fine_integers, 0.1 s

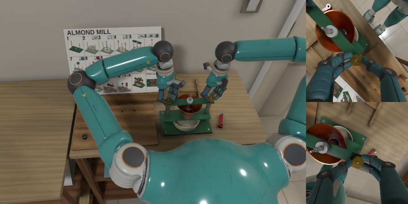R 404 -109 178, 1 0 -100, 43 -90 1, 21, tips 0 -19 145, 12 18 147, -12 18 146. L 404 71 179, -8 -14 -99, -71 70 -4, 20, tips 0 19 145, 12 -18 146, -12 -19 146. Base. Camera -191 207 890, 63 -8 -77, -9 -100 2
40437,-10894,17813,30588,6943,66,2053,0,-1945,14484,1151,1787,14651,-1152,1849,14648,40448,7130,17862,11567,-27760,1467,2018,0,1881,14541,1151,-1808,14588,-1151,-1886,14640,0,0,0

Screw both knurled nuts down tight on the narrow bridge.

40434,-10894,17808,31009,4663,48,601,0,-576,13954,1151,763,14303,-1152,813,14319,40512,7128,17776,9468,-28483,1327,512,0,483,13998,1151,-861,14292,-1151,-765,14256,12,-4,1
